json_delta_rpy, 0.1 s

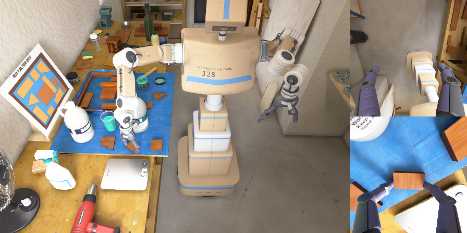R 419 -482 28, 0 0 -100, 62 78 0, 63, tips 0 -41 147, 0 39 147. L 471 198 284, 0 0 -100, 0 -100 0, 126, tips 0 75 146, 0 -74 147. Base. Camera 1186 -213 1056, -69 -3 -72, -1 100 -3

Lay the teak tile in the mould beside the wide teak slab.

{"right": {"position": {"x": -0.4, "y": 0.4, "z": 0.5}, "grip": 0.36, "thumb": {"thumb_x": 0.0, "thumb_y": 4.4, "thumb_z": -0.6}, "index": {"index_x": 0.0, "index_y": -6.3, "index_z": -1.5}}}
